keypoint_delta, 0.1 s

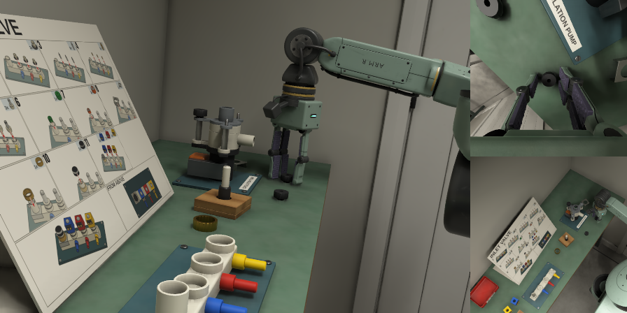R 130 240 995, 0 100 0, -70 0 72, 38. Base. Camera 261, 2 21 98, 99 -10 0

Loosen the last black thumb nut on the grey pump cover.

R496479500495499501506499499 B500500500
